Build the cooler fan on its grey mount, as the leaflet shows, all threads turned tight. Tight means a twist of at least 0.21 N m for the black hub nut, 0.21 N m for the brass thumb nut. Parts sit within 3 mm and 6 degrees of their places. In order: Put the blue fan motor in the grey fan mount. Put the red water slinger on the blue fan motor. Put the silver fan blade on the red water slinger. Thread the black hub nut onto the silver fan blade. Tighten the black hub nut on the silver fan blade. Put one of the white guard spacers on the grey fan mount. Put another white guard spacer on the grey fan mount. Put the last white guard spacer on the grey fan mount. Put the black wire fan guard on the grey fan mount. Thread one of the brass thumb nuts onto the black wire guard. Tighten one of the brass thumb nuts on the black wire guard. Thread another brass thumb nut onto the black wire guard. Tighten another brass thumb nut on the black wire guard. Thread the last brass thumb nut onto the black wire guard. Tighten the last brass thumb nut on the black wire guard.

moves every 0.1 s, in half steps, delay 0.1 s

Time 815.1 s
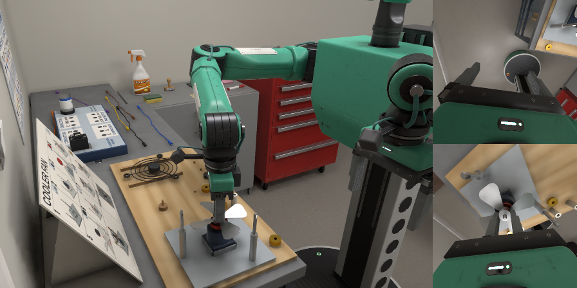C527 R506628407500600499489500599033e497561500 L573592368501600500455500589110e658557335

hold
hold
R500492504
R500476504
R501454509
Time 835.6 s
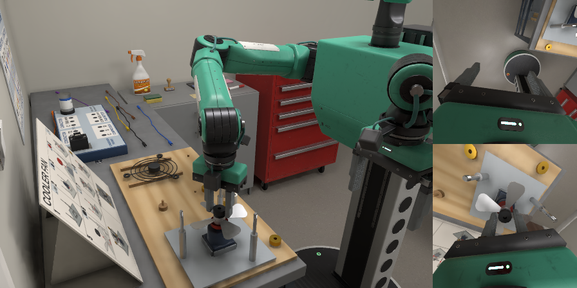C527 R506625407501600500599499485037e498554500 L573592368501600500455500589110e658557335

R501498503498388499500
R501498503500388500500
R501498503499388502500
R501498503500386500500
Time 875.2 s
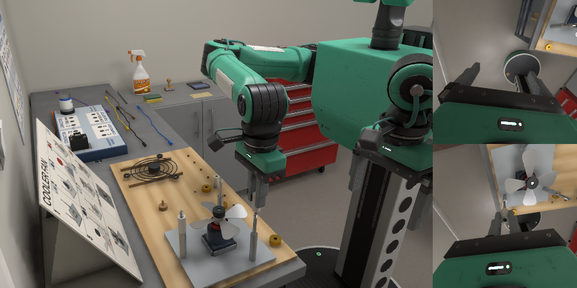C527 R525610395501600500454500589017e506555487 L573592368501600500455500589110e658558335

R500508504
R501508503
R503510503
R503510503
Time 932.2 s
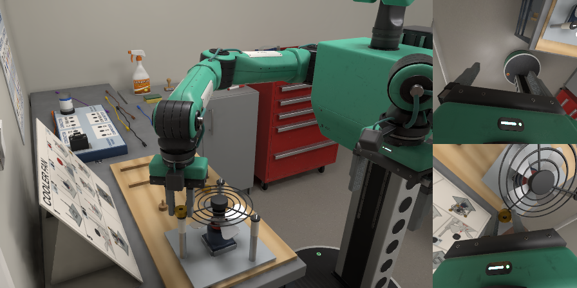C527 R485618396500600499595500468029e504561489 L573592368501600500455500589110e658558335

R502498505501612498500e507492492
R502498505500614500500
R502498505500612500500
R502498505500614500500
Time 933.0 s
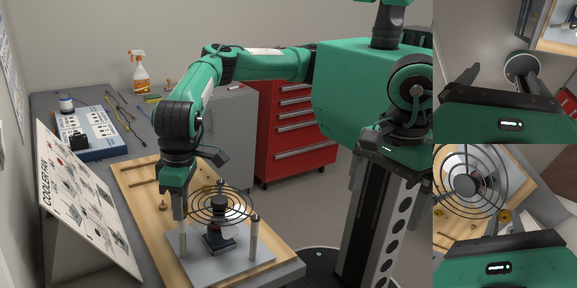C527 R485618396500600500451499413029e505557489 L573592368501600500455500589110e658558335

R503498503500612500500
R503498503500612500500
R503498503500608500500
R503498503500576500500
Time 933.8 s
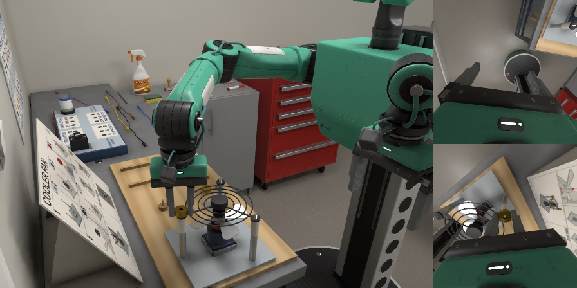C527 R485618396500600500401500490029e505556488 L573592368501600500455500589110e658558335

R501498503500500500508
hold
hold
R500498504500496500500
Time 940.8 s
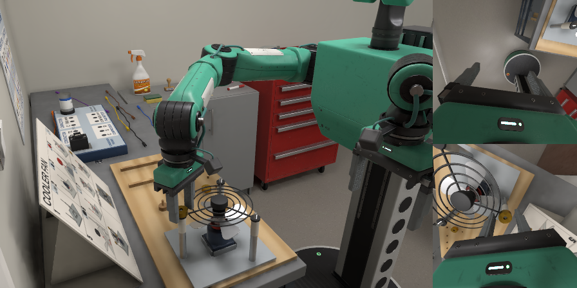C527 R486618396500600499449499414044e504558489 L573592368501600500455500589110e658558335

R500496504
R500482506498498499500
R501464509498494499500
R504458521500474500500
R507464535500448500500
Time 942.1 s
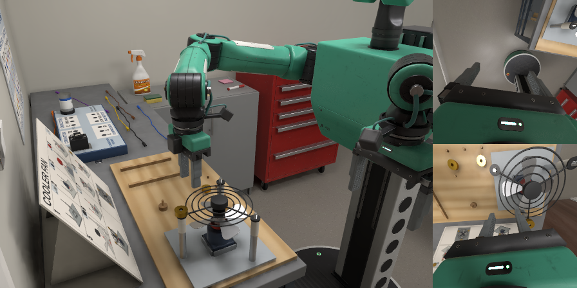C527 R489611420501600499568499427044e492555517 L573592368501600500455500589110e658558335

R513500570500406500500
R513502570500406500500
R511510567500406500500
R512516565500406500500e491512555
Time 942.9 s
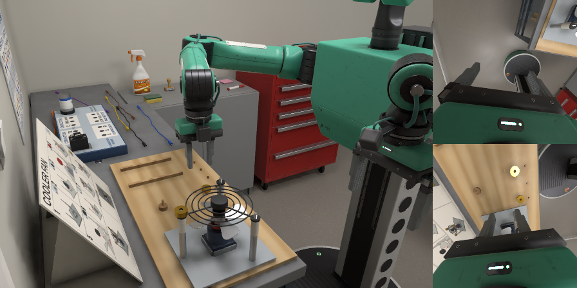C527 R493617446501600499585500553044e487561542 L573592368501600500455500589110e658558335

R508552549500406500500
R507552546500406500500
R510554545500406500500e501522535
R509554547500406500500e502524538
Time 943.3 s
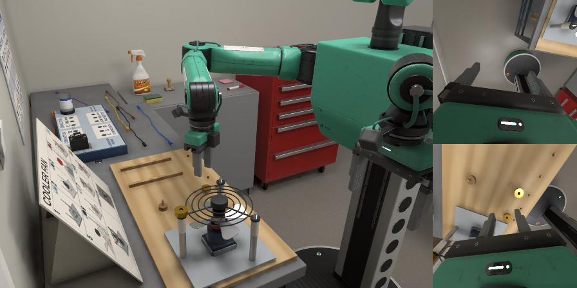C527 R495630457501600499524501597044e486568551 L573592368501600500455500589110e658559335

R508552544499410502500e503524536
R507548542499416502500
R506538533500432500500
R505526524502452501500
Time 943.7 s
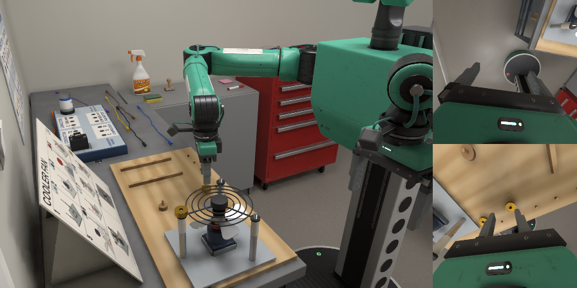C527 R497640465501600499465501594044e487572558 L573592368501600500455500589110e658559335

R503512514502474501500
R502502505500490500500
hold
hold
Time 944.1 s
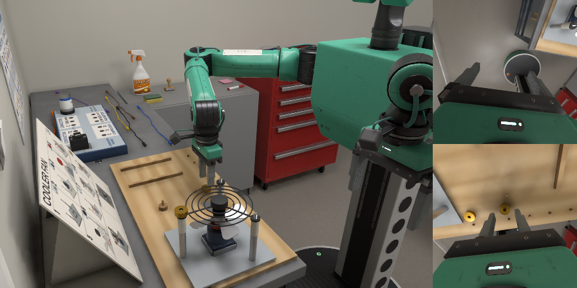C527 R497642467501600500454501589044e487573559 L573592368501600500455500589110e658559335

R501498503
hold
R501506503
R499520502
R499534502
R499538502
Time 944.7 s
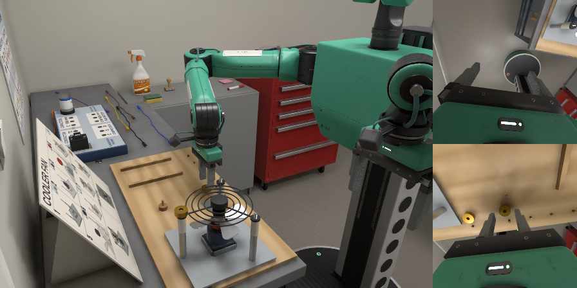C527 R497646467501600499454501589044e487575559 L573592368501600500455500589110e658559335

R499532502
hold
hold
R502498501500500500460
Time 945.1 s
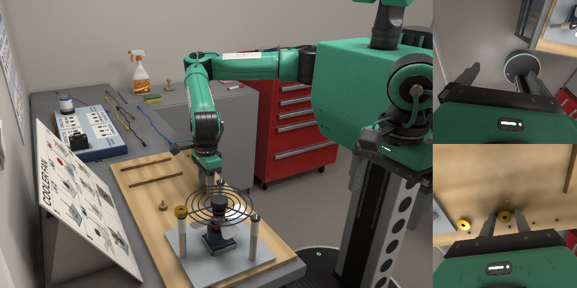C527 R496650467501600500454501589044e487577559 L573592368501600500455500589110e658559335

R501500503500500500460
R501500503500500500464
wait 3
R501482503
R503460499
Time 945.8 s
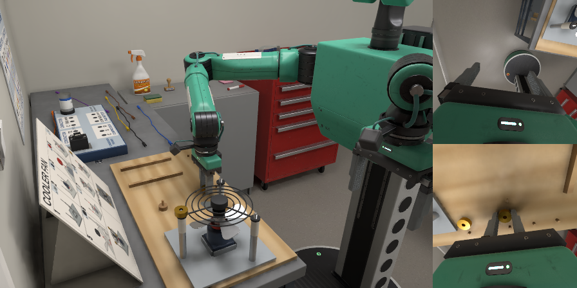C527 R496650467501600500454501589029e487577559 L573592368501600500455500589110e658559335

R507434488
R513416473
R520408456e494452457 Le494500500
R525410445
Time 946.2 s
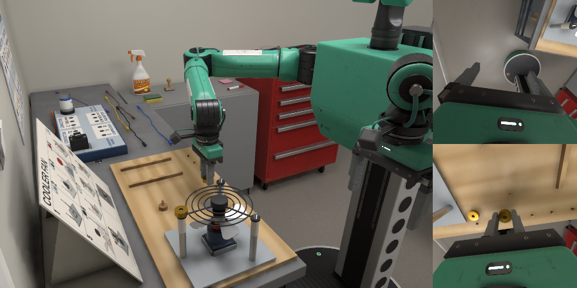C527 R498636463500600500454501589029e487569554 L573592368501600500455500589110e658559335

R527412440
R527414440
R527420433
R531430424497498501500
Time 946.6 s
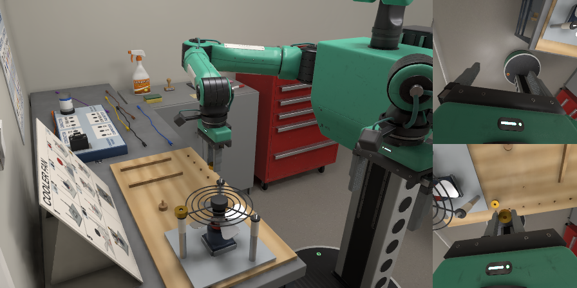C527 R504616447501600500454500589029e487560540 L573592368501600500455500589110e658559335

R537448416
R540464406
R539480404500500500500e524482398
R541486400
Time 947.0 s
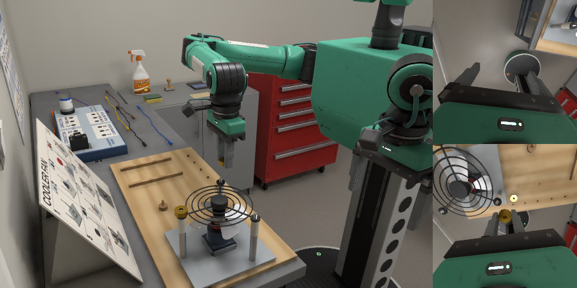C527 R512608428500600500453500588029e491555519 L573592368501600500455500589110e658559335

R540488402
R542490403
R542490403
R538494407
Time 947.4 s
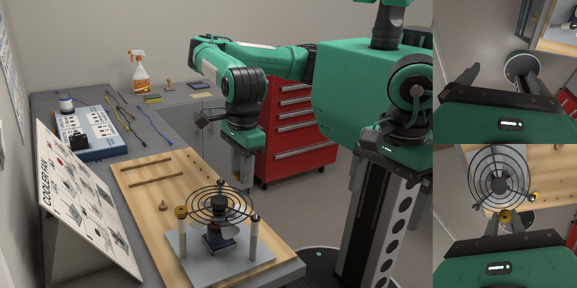C527 R520606409501600500453500589029e500554498 L573592368501600500455500589110e657559335

R529508430
R519524454
R508528480
R501522498
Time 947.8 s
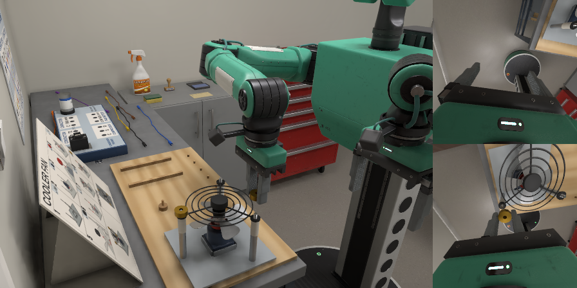C527 R526609395500600500453500589029e506557487 L573592368501600500455500589110e657559335

R500516504
R501510503
R501504503
R501500503
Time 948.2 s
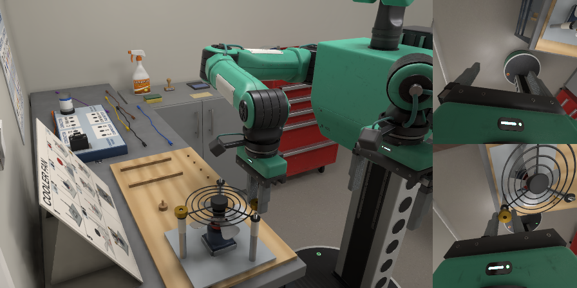C527 R526613395500600499453501588029e506558487 L573592368501600500455500589110e657559335

hold
hold
R499500502
R497502501501500498500
R497504501
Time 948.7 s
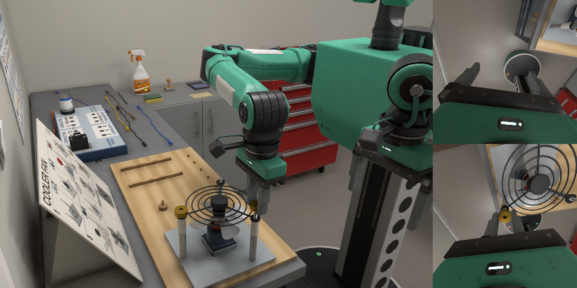C527 R525613395501600500453501589029e506558487 L573592368501600500455500589110e657559335

R499504502
R501506503
R500506504
R500508504
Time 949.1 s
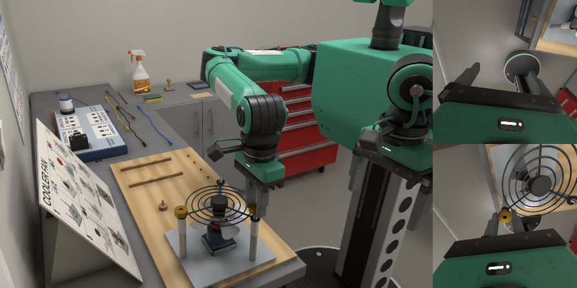C527 R525615395501600500453501588029e505559487 L573592368501600500455500589110e657559335

R501508503
R501508503
R501506503
R500504504
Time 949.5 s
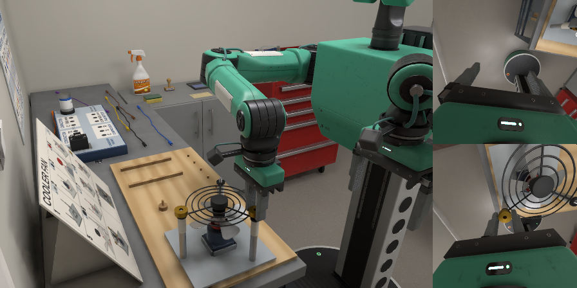C527 R525617394501600500453501588029e505561487 L573592368501600500455500589110e657559335

R500502504
hold
hold
R500502504500544500500
R500502504500586500500
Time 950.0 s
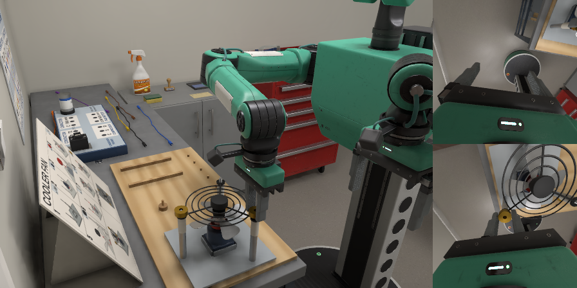C527 R525617394501600500456501590029e505560487 L573592368501600500455500589110e657559335

R500502504500606500500
R500502504500608500500
R500502504502608501500
R500502504502608501500
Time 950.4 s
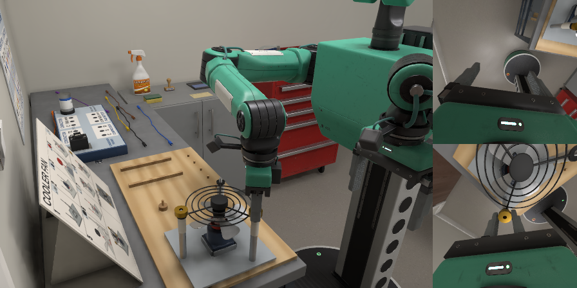C527 R525617395501600499529500596029e506559487 L573592368501600500455500589110e657559335

R500502504500608500500
R500502504501608498500e504488495
R500502504503608499500
R500502504502608501500
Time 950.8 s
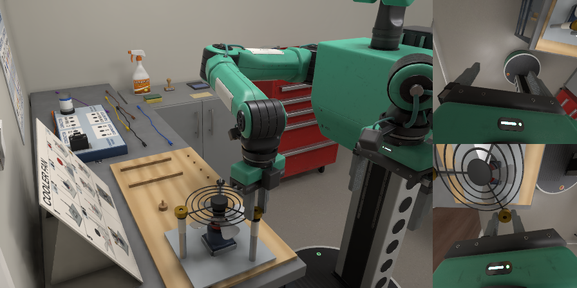C527 R525617395501600499592499539029e506556487 L573592368501600500455500589110e657559335

R500502504502608501500
R501502503501608498500
R501502503501608498500
R501502503501606498500
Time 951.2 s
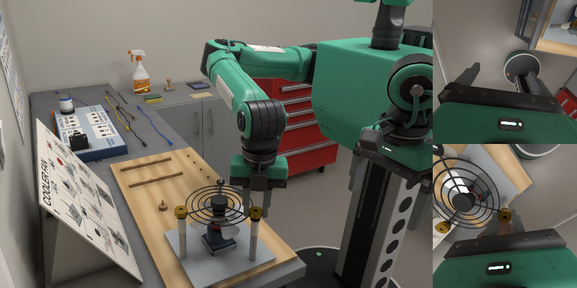C527 R525617395501600499593499462029e507554487 L573592368501600500455500589110e657559335

R500502504503606499500
R500502504503608499500
R500502504500608500500
R500502504500608500500
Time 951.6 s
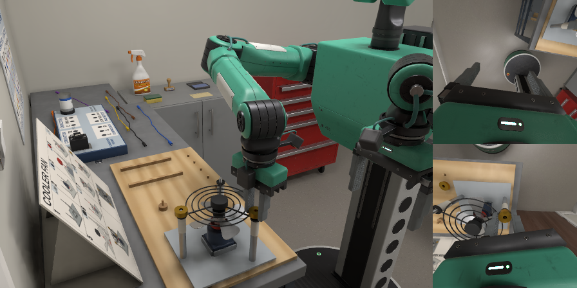C527 R525617395501600500549499413029e507551487 L573592368501600500455500589110e657559335

R500502504502608501500
R500502504503610499500
R500502504501608498500e509482493
R500502504502606501500
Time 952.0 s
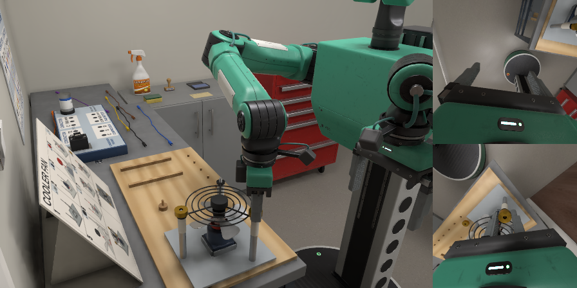C527 R525617395501600499473500404029e508547487 L573592368501600500455500589110e657559335

R500502504502608501500
R502502505503600499500
R502502505503564499500
hold
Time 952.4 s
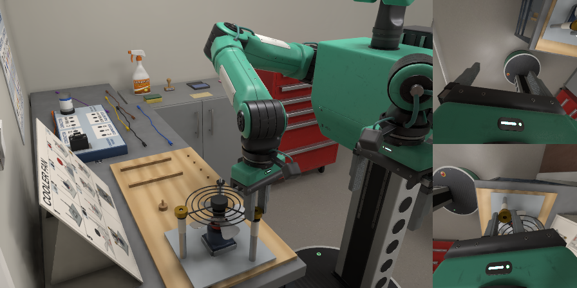C527 R525617395501600499416500446029e510543486 L573592368501600500455500589110e657559335

hold
R502502505500502500500
hold
hold
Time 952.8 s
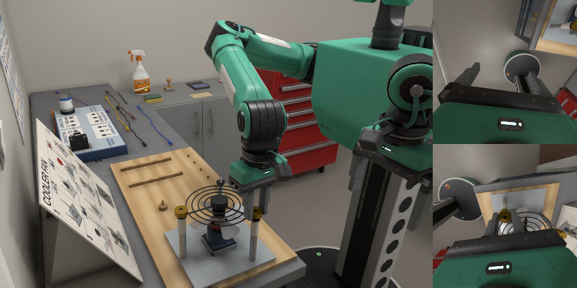C527 R525617395501600499413500450029e510543486 L573592368501600500455500589110e657559335

R501498503
R501498503500500500500
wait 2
R501498503500500500510
R501498503500500500508
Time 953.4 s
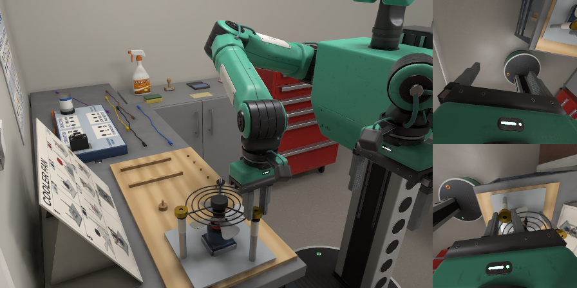C527 R525617394501600499413500450037e510543486 L573592368501600500455500589110e657559335

R501498503500496500500
R502498505500462500500
R502500505500420500500
R500500504500396500500
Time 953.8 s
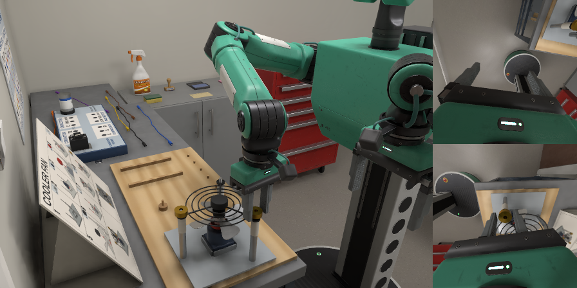C527 R525617395501600500431500428037e510544486 L573592368501600500455500589110e657559335

R501500503500390500500
R501498503500388500500
R501496503498388499500
R500496504498388499500
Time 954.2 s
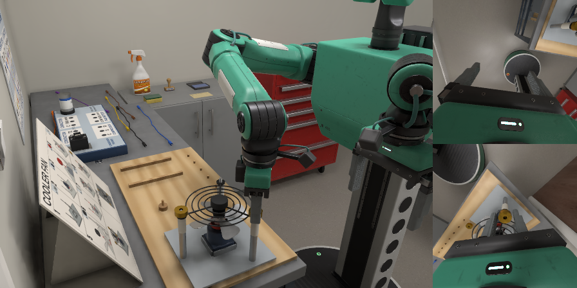C527 R525617395501600500505500400037e508549486 L573592368501600500455500589110e657559335

R500496504497390501500
R501498503497388501500
R501498503500388500500
R499498502500388500500
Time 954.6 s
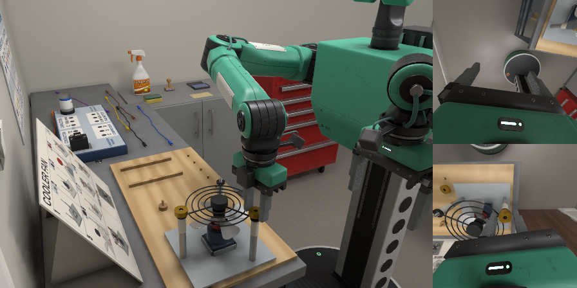C527 R525617395501600500576499435037e507553487 L573592368501600500455500589110e657559335

R501498503498388499500
R500498504498388499500
R500498504497388501500
R501498503497388501500
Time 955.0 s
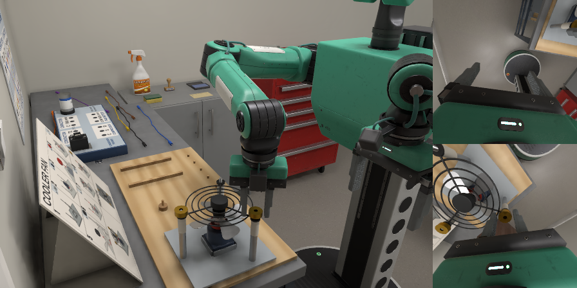C527 R525617395501600499598499521037e506556487 L573592368501600500455500589110e657559335

R501500503500388500500
R501500503500390500500
R502498501498388499500
R501498503498390499500
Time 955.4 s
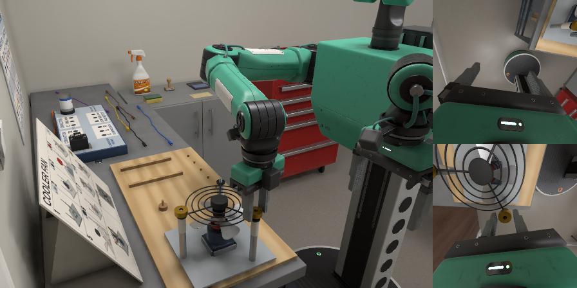C527 R525617395501600500552500586037e506559487 L573592368501600500455500589110e657559335

R500498504500388500500
R500498504499388502500
R501498503497390501500
R501498503498388499500
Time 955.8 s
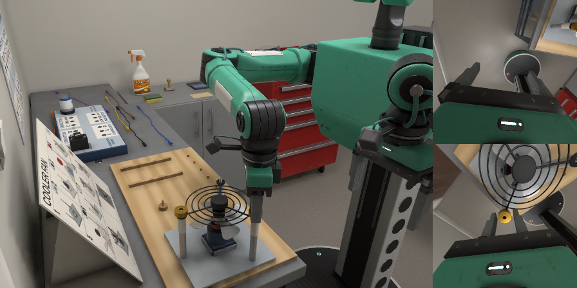C527 R525617395501600499484501599037e505561487 L573592368501600500455500589110e657559335

R501498503500388500500
R501498503500388500500
R503498503500388500500
R501498503500390500500
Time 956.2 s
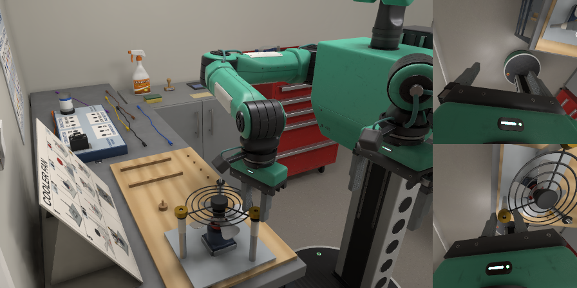C527 R525617395501600500417501555037e505562487 L573592368501600500455500589110e657559335

R501498503497392501500
R501498503497424501500
R501498503500466500500
R501498503
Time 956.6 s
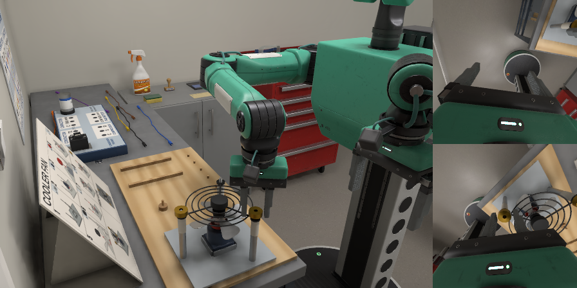C527 R525617395501600500400501504037e505563487 L573592368501600500455500589110e657559335

R501498503500500500463
hold
hold
hold
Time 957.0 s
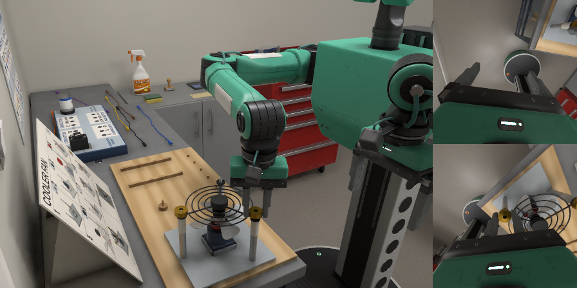C527 R525617395501600500400501504029e505563487 L573592368501600500455500589110e657559335

R500498504500504500500
R500498504500538500500
R500498504500582500500
R500498504500606500500
R500498504502612501500e505490493
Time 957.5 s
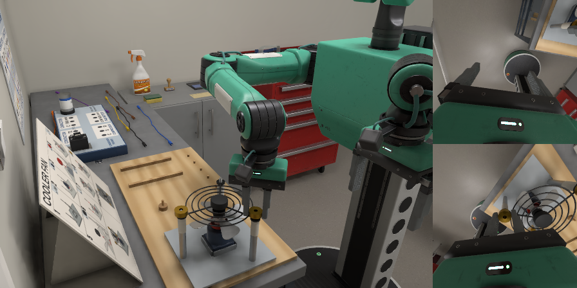C527 R525617395501600500409501541029e505563487 L573592368501600500455500589110e657559335

R500498504502614501500
R500498504502614501500
R500498504502612501500
R500498504502612501500
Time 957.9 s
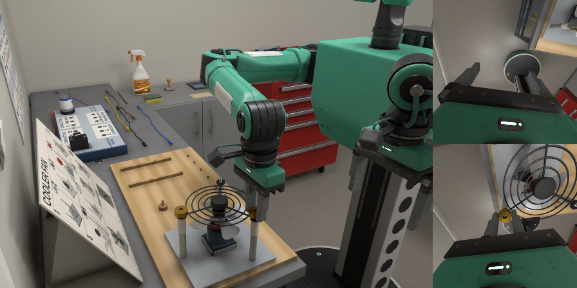C527 R525617395501600499469501595029e505561487 L573592368501600500455500589110e657558335

R500498504502612501500
R500498504502612501500
R500498504503614499500
R500498504503614499500e507486494
